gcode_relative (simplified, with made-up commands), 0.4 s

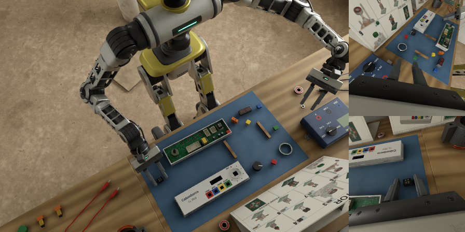R 434 -339 876, 76 6 -64, 8 -100 0, 37. L 515 257 981, 26 -72 -64, -94 -34 0, 29. Base. Camera 767 -363 1958, -43 17 -89, 51 86 -9

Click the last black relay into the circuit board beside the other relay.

T1 G91 G1 X0.0 Y0.0 Z0.0 A0.0 B0.0 C0.0 S0.0
